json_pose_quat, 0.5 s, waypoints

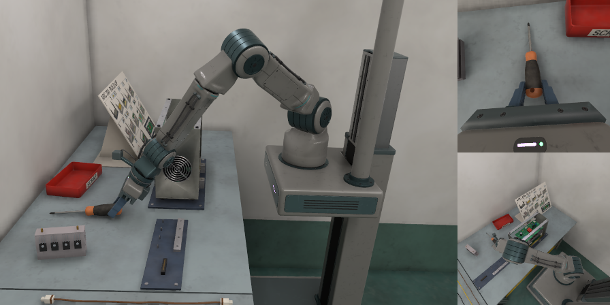R 640 195 21, 59 0 -81, 0 -100 0, 33. Base. Camera 388 1250 639, -6 -92 -38, -100 4 6
{"arm": {"position": [0.640, 0.195, 0.021], "rotation": [0.001, 0.951, 0.000, 0.308], "gripper": 0.033}, "base": [0.000, 0.000, 0.000]}

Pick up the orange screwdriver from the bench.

{"arm": {"position": [0.645, 0.202, 0.070], "rotation": [0.000, 0.951, 0.000, 0.309], "gripper": 0.031}}
